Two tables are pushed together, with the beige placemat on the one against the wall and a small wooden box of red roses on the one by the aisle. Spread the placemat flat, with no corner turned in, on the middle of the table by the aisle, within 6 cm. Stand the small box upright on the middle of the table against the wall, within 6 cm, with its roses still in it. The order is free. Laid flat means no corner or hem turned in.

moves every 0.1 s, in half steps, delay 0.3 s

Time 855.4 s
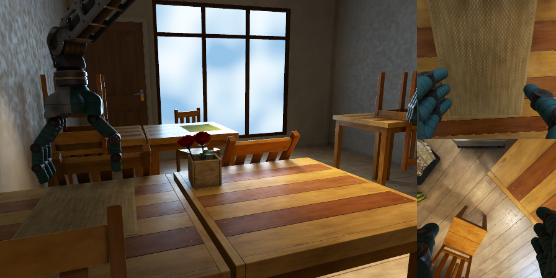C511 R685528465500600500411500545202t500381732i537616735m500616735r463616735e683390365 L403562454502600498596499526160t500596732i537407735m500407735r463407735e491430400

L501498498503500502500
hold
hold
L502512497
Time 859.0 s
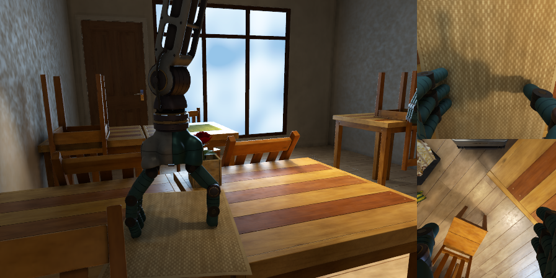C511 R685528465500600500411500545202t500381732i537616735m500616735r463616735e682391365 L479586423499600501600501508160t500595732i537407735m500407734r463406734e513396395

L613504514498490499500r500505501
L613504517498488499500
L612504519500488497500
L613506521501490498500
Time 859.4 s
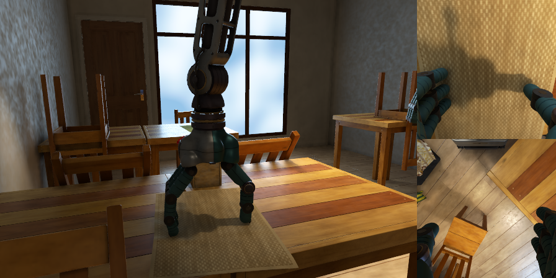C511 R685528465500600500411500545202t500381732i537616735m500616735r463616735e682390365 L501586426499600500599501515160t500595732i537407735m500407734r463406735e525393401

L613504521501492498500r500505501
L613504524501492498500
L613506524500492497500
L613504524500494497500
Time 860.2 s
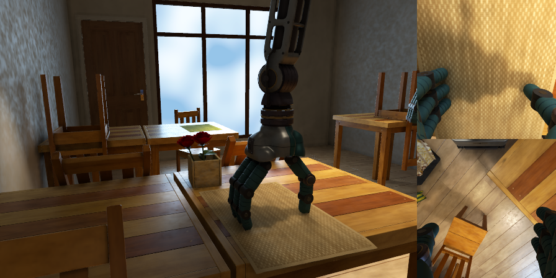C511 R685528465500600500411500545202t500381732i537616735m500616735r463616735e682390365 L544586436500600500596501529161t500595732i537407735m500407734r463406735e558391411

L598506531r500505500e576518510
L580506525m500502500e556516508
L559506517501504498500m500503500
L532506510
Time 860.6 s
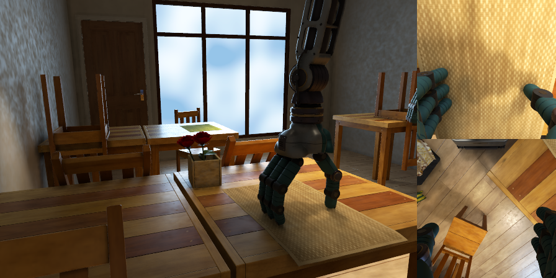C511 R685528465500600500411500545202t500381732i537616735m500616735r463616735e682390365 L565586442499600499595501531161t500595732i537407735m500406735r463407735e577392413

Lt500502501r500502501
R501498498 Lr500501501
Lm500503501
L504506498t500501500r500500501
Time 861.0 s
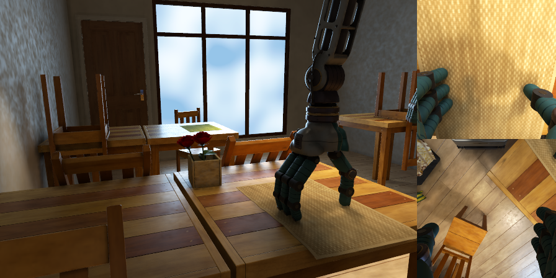C511 R685528465500600500411500545202t500381732i537616735m500616735r463616735e682390365 L575586446500600499596501529161t500596732i537407735m500407734r463409734e587393413

L503506502
L497506522
L488506548
L482504573r500501500
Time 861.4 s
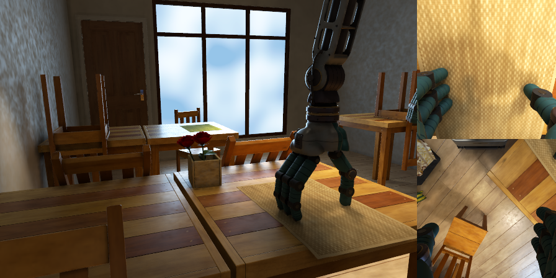C511 R685528465500600500411500545202t500381732i537616735m500616735r463616735e682390365 L575586446500600499596500529161t500596733i537407735m500407735r463409735e588393413

L477504587503500500500
L477504591
L474504592t500499500
L478502590m500501500r500499500
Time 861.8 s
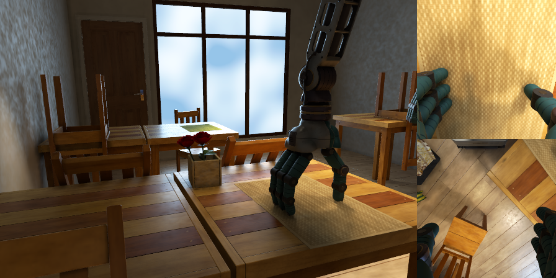C511 R685528465500600500411500545202t500381732i537616735m500616735r463616735e682390365 L573586457500600499596501529161t500597732i537408735m500408735r463408735e589396415

L477502587504498501500
L481502572t500499499
L485502556i500499500m500500501
L492502529m500499500
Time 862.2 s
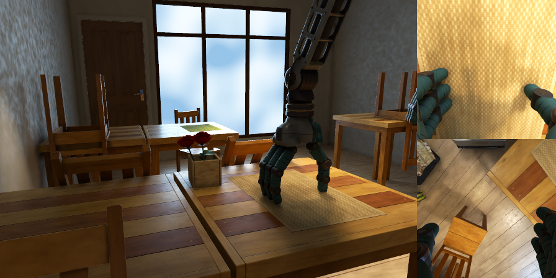C511 R685528465500600500411500545202t500381732i537616735m500616735r463616735e682390365 L568586475500600498595501530160t500596732i537408735m500408735r463408735e591403420

L497502510t500499500
hold
Lt500499501
L501498498
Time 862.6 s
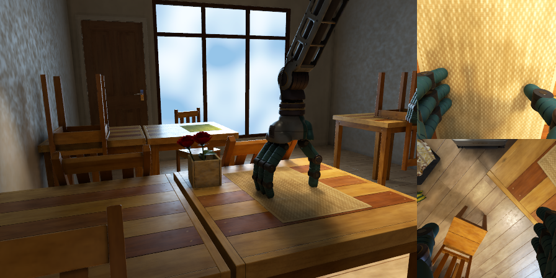C511 R685528465500600500411500545202t500381732i537616735m500616735r463616735e682390365 L565586485499600498595501531160t500596731i537407735m500407735r463407735e591409423

L501478498
L497454498504500498500
L479436492512502501500
L454436485518502506500
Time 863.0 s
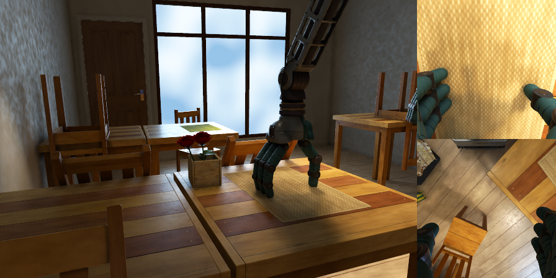C511 R685528465500600500411500545202t500381732i537616735m500616735r463616735e682390365 L565586485499600499595501530160t500595732i537407735m500407735r463407735e590409423

L432448478524502507500
L417458478529502508500
L419468479529502508500
L430472482525500506500t500501500
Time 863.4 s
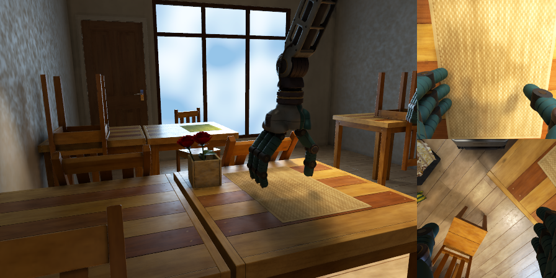C511 R685528465500600499411500545202t500381732i537616735m500616735r463616735e682390365 L559574484497600509596500529160t500595732i537407735m500407735r463407735e586398417

L437476482523500506500
L440476481521502505500
L442476481521502505500e391490467
L440474484522500503500e403494468
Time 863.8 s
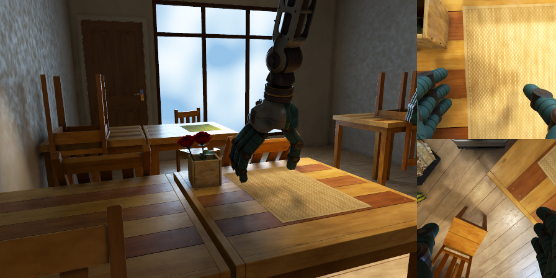C511 R685528465500600499411500545202t500381732i537616735m500616735r463616735e682390365 L543568481492595529596500527160t500595732i537407735m500407735r463407735e566386408

L436474484524502505500e412500469
L424472483528502505500e420504470
L415472488531502505500e424512475
L411474498533502506500
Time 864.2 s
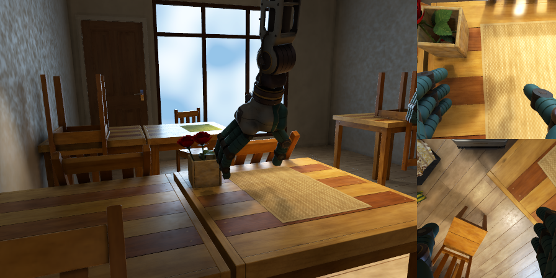C511 R685528465500600499411500545202t500381732i537616735m500616735r463616735e682390365 L530564479488589544597500526160t500596732i537407735m500407735r463407735e545382400

L407476510531502508500
L410482517530504506500
L423486519524502505500
L441490514519500504500
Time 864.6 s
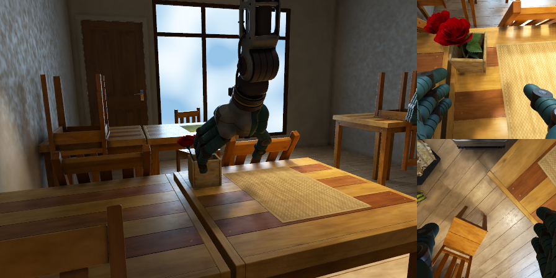C511 R685528465500600499411500545202t500381732i537616735m500616735r463616735e682391365 L513558478484576563597500524160t500596732i537407735m500407735r463407735e530383394

L469492510513500502500
L487494501
hold
hold
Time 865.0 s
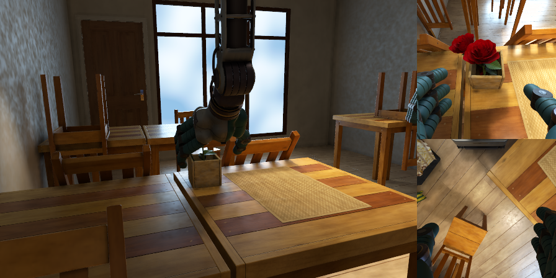C511 R685528465500600500411500545202t500381732i537616735m500616735r463616735e682391365 L498556482483565574598500522160t500596732i537407735m500407735r463407735e519389393

hold
hold
hold
L501494498
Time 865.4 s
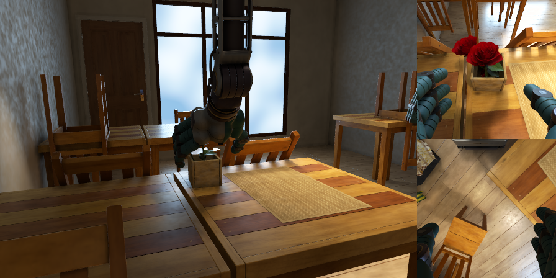C511 R685528465500600500411500545202t500381732i537616735m500616735r463616735e682391365 L498555483483564575598500522160t500596732i537407735m500407735r463407735e518390393

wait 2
L501496496
hold
L499500502t500496500i500504500m500504500r500503500
L500514517t500495500i500505500m500505500r500504500
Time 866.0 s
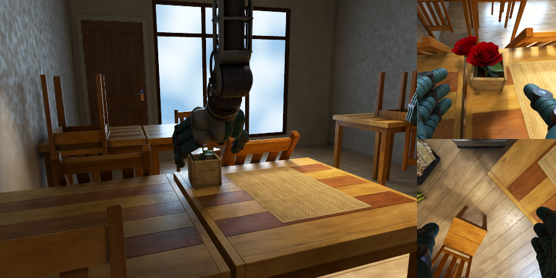C511 R685528465500600500411500545202t500381732i537616735m500616735r463616735e682391365 L498555483483564575598500522160t500596732i537407735m500407735r463407735e518390394

L497530535500502500500i500505500m500505500r500504500
L496544551t500497500i500505500m500505500r500505500
L491548560500502500500t500498500i500505500m500505500r500505500
L491548560t500498500i500505500m500505500r500505500
L491544555t500497500i500505500m500505500r500505500
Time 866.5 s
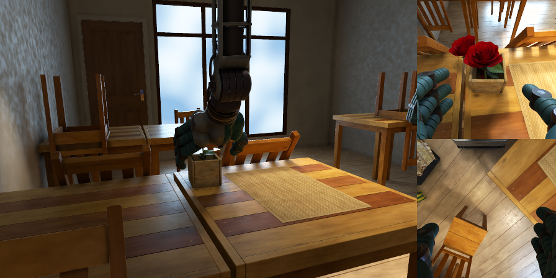C511 R685528465500600500411500545202t500381732i537616735m500616735r463616735e682390365 L497559487484564575598500521152t500592732i537411735m500412735r463411735e517394397

L493534544t500496500i500505500m500505500r500505500
L494524535t500496500i500505500m500505500r500505500
L495520528t500495500i500505500m500505500r500505500
L495516521t500495500i500505500m500505500r500505500
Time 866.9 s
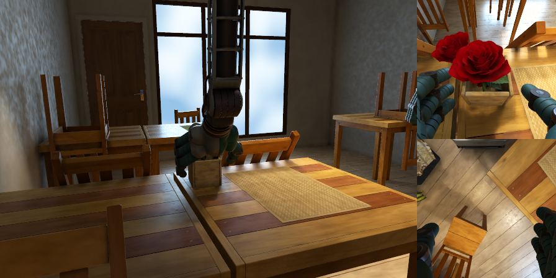C511 R685528465500600500411500545202t500381732i537616735m500616735r463616735e682390365 L495570499485565575598499520144t500590732i537417734m500417734r463416735e516405406

L497506510i500505500m500505500r500505500
Lt500495500i500505500m500505500r500505500
Lt500495500i500505500m500505500r500505500
Lt500495500i500505500m500505500r500505500
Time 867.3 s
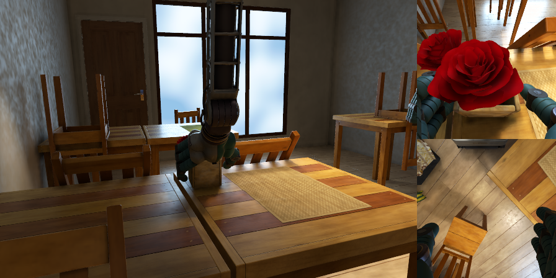C511 R685528465500600500411500545202t500381732i537616735m500616735r463616735e682390365 L494576506485565575598499520133t500585732i537423734m500423734r463422735e515412410

Lt500495500i500505500m500505500r500505500
Lt500495500i500505500m500505500r500505500
Lt500495500i500505500m500505500r500505500
Lt500496500i500505500m500505500r500505500
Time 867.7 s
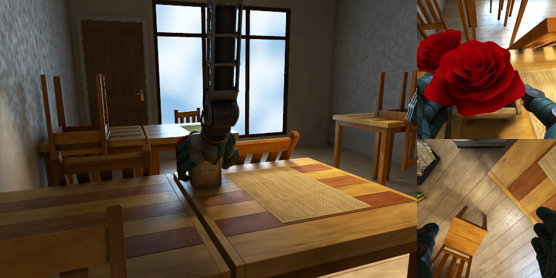C511 R685528465500600500411500545202t500381732i537616735m500616735r463616735e682390365 L494576507485564575598500520123t500580732i537429734m500429734r463428735e516412410

Lt500495500i500505500m500505500r500505500
Lt500495500i500505500m500501500r500505500
L501496498t500495500i500505500m500499500r500505500
Lt500495500i500500501r500505500e510506510
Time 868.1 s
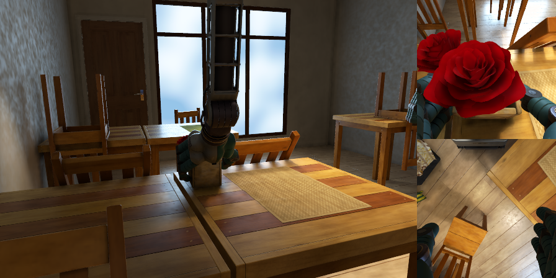C511 R685528465500600500411500545202t500381732i537616735m500616735r463616735e682390365 L494576507485564575598500521112t500575732i537434734m500435734r463434735e516412410

Lt500495500i500502500m500503500r500502500
Lt500488499i500506499m500507499r500506499
L500490497t500481498i500511498m500511499r500510499
L500470497t500480498i500511499m500510499r500511499
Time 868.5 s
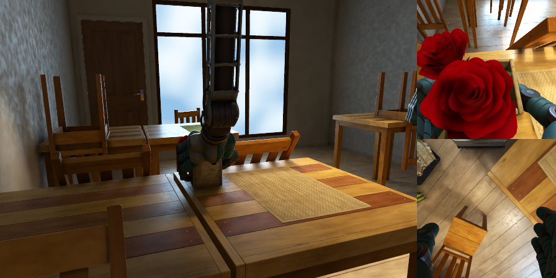C511 R685528465500600500411500545202t500381732i537616735m500616735r463616735e682390365 L494576507485564575598500521107t500571732i537437735m500435734r463438735e516412411

L501450498t500479498i500513499m500511499r500512499
L502440497t500479498
L501450498r500512499
L501472498i500512499
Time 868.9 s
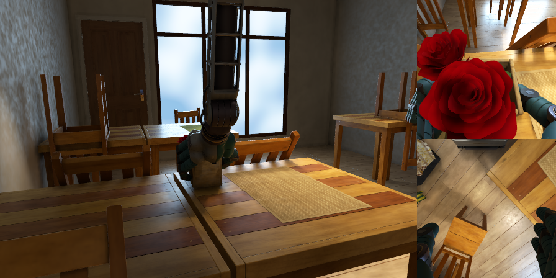C511 R685528466500600499411500545202t500381732i537616735m500616735r463616735e682390365 L493575507484564575598500521103t500569732i537438734m500438734r463438734e517411410

hold
hold
hold
L501492496502500501500
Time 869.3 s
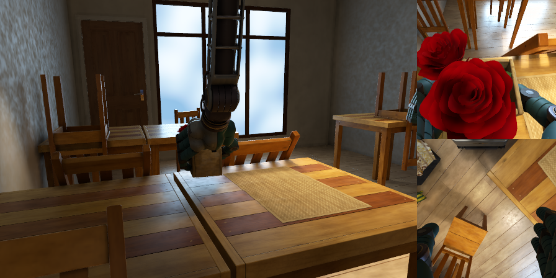C511 R685528465500600500411500545202t500381732i537616735m500616735r463616735e682390365 L494566507484565575598500521102t500569732i537439734m500438734r463439735e518404406

hold
L488494486
L468494472
L444494451500498500500
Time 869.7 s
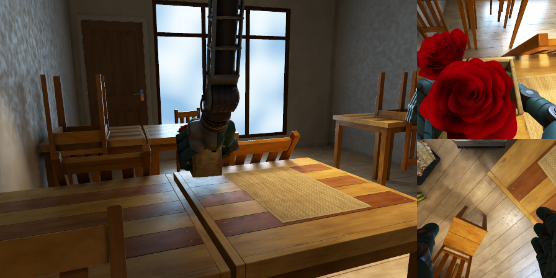C511 R685528465500600500411500545202t500381732i537616735m500616735r463616735e682390365 L494566507484564575598500521102t500569732i537439734m500438734r463439735e518404406

L428492436
L419492428501498498500
L416492425501496498500
L415492427
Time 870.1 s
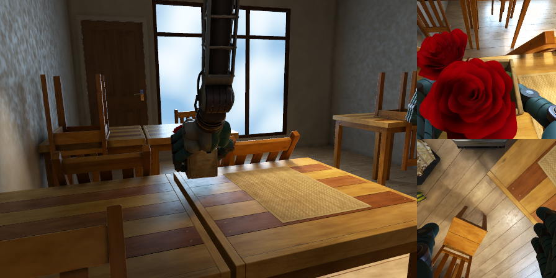C511 R685528465500600499411500545202t500381732i537616735m500616735r463616735e682390365 L488566502483564575598500521102t500569732i537439734m500438734r463439735e515403403

L415492430500498500500e462504470
L416494428500498500500
L418494429500496500500
L417492426
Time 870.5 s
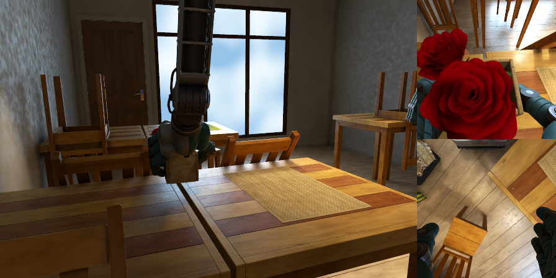C511 R685528465500600499411500545202t500381732i537616735m500616735r463616735e683391365 L471565487482564575597500523102t500569732i537439734m500438734r463439735e505402395

L416492428500496500500
L416492428
L418492429500496503500
L416492428500496503500
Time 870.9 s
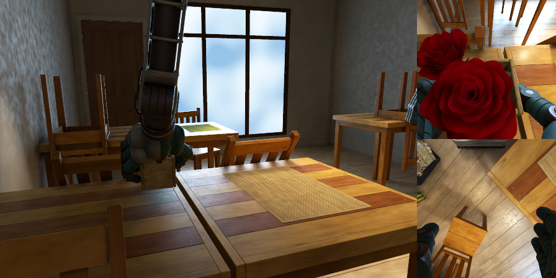C511 R685528465500600499411500545202t500381732i537616735m500616735r463616735e682391365 L453565473481564574597499525102t500569732i537439734m500438734r463439735e497402387

L419492428500496500500
L417492426500496500500
L417492426499496502500
L417492426500496503500
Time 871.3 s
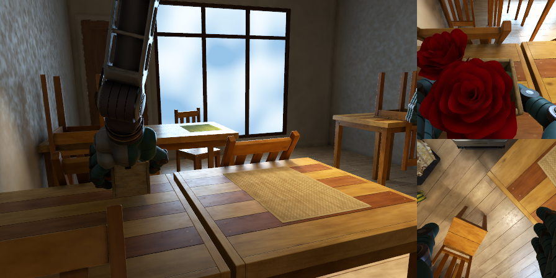C511 R685528465500600499411500545202t500381732i537616735m500616735r463616735e683391365 L436565459479564574596500527102t500569732i537439734m500438734r463439735e491404380

L418492429502496501500e471524482
L423496433502494501500
L430500440
L451518455
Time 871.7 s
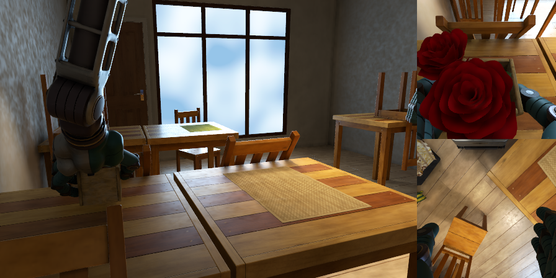C511 R685528465500600499411500545202t500381732i537616735m500616735r463616735e683391365 L419564444478564573596500529102t500569732i537439734m500438734r463439735e484406373

L474534474
L493544490
L500536497
L503528500
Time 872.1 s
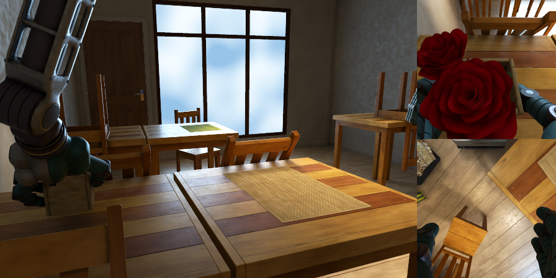C511 R685528465500600499411500545202t500381732i537616735m500616735r463616735e683391365 L404566432477564573595499531102t500569732i537439734m500438734r463439735e478412370

L504522498
L502514497499498502500
hold
hold
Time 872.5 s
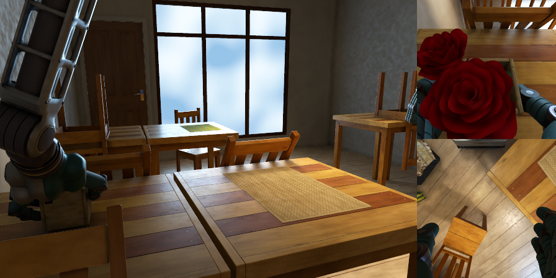C511 R685528466500600500411500545202t500381732i537616735m500616735r463616735e683391365 L403574431476564573595500531102t500569732i537439734m500438734r463439735e475419371

hold
L501500498t500481499i500511499m500509500r500511499
Lt500491500i500505500m500504500r500505500
L501500498500500500500t500501500i500499500m500499500r500499500
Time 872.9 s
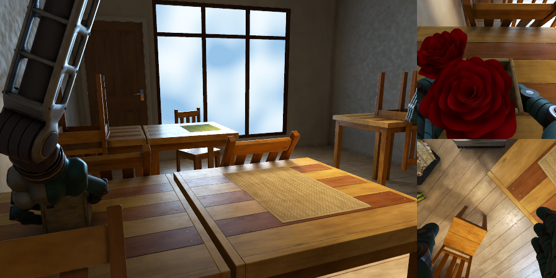C511 R685528465500600500411500545202t500381732i537616735m500616735r463616735e683391365 L403576431476564573595500532102t500569732i537438735m500438734r463439734e474421371

Li500499500
Lt500501500i500498500m500498500r500498500
Lt500502500i500498500m500498500r500498500
Lt500504500i500496500m500496500r500496500
L502496497t500510500i500489500m500489500r500489500
Lt500514500i500484500m500484500r500484500
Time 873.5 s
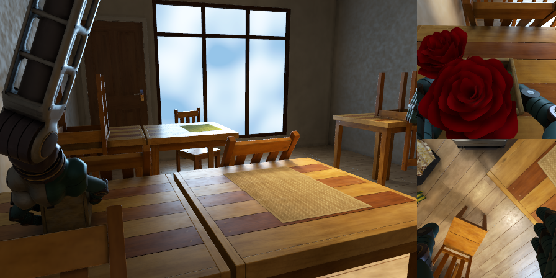C511 R685528465500600500411500545202t500381732i537616735m500616735r463616735e683391365 L403577431476564573595500532106t500571732i537437735m500437734r463437735e474421371

Lt500516500i500482500m500482500r500481500
Lt500517500i500482500m500482500r500482500
Lt500513500i500487500m500487500r500487500
Lt500507500
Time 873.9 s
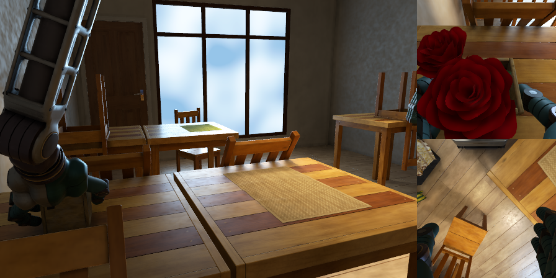C511 R685528465500600500411500545202t500381732i537616735m500616735r463616735e683391365 L403577431476564573595500532125t500580732i537426735m500426735r463427735e474421371

hold
Lt500499500
Lt500500499
Lt500501500
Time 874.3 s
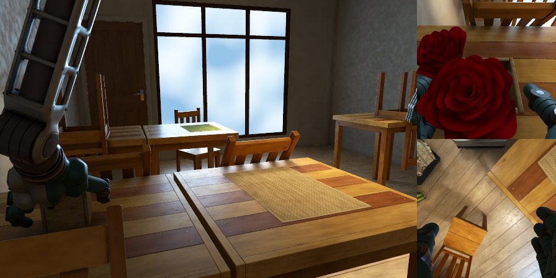C511 R685528465500600500411500545202t500381732i537616735m500616735r463616735e683391365 L403577431476564573595500532159t500596732i537409735m500409735r463408735e474421371

Lt500501500
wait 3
L503488490
L508478479
L510468468
L512466462
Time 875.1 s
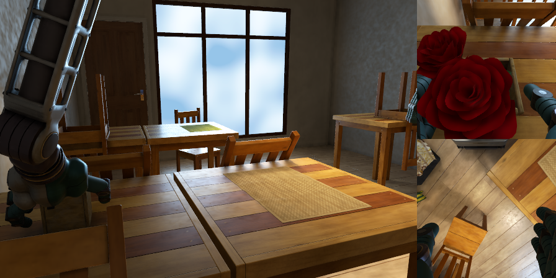C511 R685528465500600500411500545202t500381732i537616735m500616735r463616735e683391365 L403577431476564573595500532160t500596732i537408735m500408735r463408735e474421371

L515458452500502500500
L517448441
L520438431
L522434427
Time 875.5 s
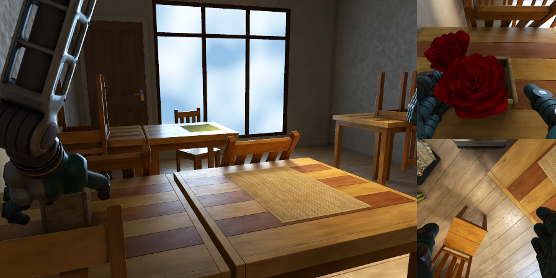C511 R685528465500600500411500545202t500381732i537616735m500616735r463616735e683391365 L405572426475564573595500532160t500596732i537408735m500408735r463408735e476416369

L522434427
L523438430
L519450445
L513462458
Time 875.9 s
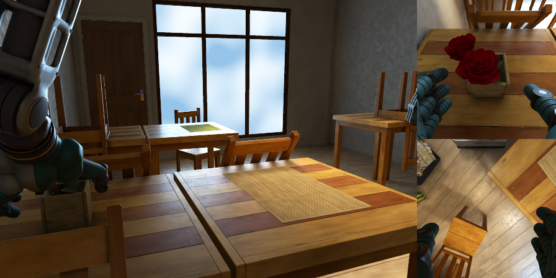C511 R685528465500600499411500545202t500381732i537616735m500616735r463616735e683391365 L409561413475564572595501532160t500596732i537408735m500408735r463408735e479405363

L507478476
hold
hold
hold
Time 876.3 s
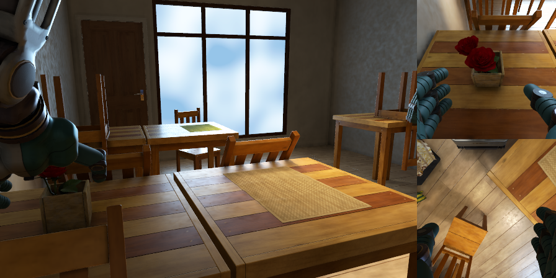C511 R685528465500600500411500545202t500381732i537616735m500616735r463616735e683391365 L413550401475564572595501532160t500596732i537408735m500408735r463408735e484396357

L501496496
hold
hold
hold
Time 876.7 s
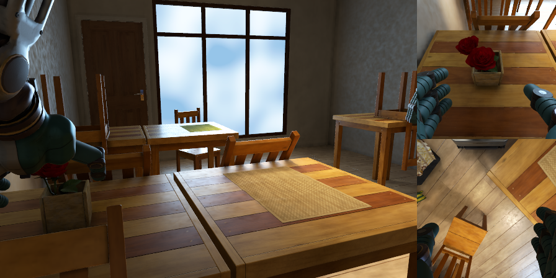C511 R685528465500600500411500545202t500381732i537616735m500616735r463616735e683391365 L413550400476564573595500531160t500596732i537408735m500408735r463408735e484396357

hold
hold
hold
hold
